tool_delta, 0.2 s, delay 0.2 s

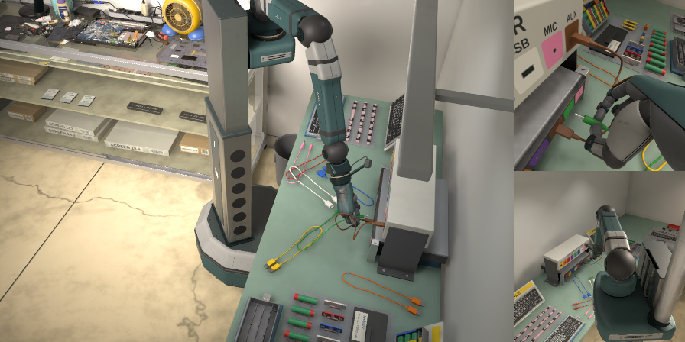R 323 1174 1007, 47 88 5, -26 20 -95, 0, tips 18 35 107, 21 54 108, 6 45 63. Base. Camera 1255, 0 69 72, 100 0 0

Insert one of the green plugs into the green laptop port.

R495520523500500501500t501511494i500490494m500500500
